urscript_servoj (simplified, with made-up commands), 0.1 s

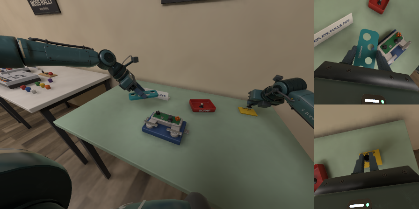R joints 71 35 -52 64 -132 67 23, 721 -318 66, 66 -3 -75, -5 -100 -1, 15. L joints -41 127 36 98 141 -44 139, 528 237 134, 35 -52 -78, -83 -55 0, 56. Torso joints 246. Base. Head 18 35. Camera 113 27 390, 77 25 -58, 31 -95 0
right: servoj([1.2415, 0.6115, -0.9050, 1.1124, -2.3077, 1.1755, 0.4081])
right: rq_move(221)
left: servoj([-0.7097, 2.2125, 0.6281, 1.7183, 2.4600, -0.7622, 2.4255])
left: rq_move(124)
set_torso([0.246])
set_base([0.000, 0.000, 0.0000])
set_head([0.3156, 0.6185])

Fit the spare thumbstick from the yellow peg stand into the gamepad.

right: servoj([1.2927, 0.6209, -0.8909, 1.1681, -2.2523, 1.2493, 0.3613])
right: rq_move(255)
left: rq_move(147)
